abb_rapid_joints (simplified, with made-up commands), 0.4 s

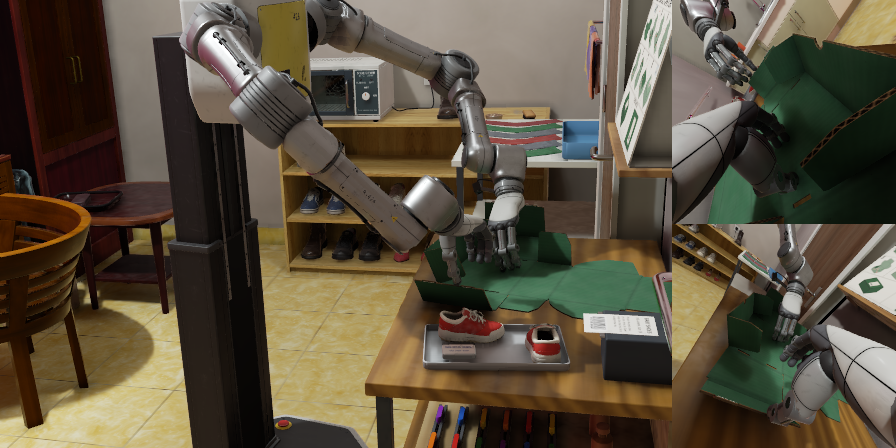R joints 60 57 -104 91 -7 18 65, 565 -152 90, 5 22 -97, 21 95 22, 69, tips 12 9 134, 25 94 136, 7 94 135, -11 94 131. L joints 51 44 -85 95 73 -23 -39, 595 94 19, 27 -6 -96, 3 100 -5, 48, tips 13 -19 133, 25 -84 135, 6 -82 135, -11 -84 131. Torso joints 901. Base. Camera 1006 -1643 673, -41 86 -30, 91 42 -5
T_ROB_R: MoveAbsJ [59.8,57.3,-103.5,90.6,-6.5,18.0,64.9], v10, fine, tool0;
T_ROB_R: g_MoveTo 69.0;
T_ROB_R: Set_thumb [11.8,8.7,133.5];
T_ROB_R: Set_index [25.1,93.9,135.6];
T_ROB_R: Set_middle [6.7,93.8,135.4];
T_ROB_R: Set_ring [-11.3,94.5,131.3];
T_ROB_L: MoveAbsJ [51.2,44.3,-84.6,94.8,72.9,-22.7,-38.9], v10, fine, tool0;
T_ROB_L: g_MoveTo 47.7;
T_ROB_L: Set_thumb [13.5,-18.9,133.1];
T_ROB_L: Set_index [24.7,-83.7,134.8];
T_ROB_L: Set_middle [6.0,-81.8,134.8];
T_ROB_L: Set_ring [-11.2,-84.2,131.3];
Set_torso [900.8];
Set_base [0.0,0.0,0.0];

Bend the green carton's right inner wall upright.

T_ROB_R: MoveAbsJ [41.7,56.4,-87.7,80.1,-0.2,30.6,49.2], v200, fine, tool0;
T_ROB_R: g_MoveTo 52.6;
T_ROB_R: Set_thumb [13.7,21.8,133.3];
T_ROB_R: Set_index [25.2,94.0,135.4];
T_ROB_R: Set_middle [6.7,93.7,135.4];
T_ROB_R: Set_ring [-11.2,94.5,131.3];
T_ROB_L: MoveAbsJ [51.2,43.3,-85.8,92.0,79.4,-20.7,-45.1], v30, fine, tool0;
T_ROB_L: g_MoveTo 32.5;
T_ROB_L: Set_thumb [13.5,-22.1,133.8];
T_ROB_L: Set_index [24.8,-81.0,134.9];
T_ROB_L: Set_middle [5.9,-81.1,134.7];
T_ROB_L: Set_ring [-11.3,-84.1,131.3];
Set_torso [899.0];
Set_base [0.1,0.3,0.1];
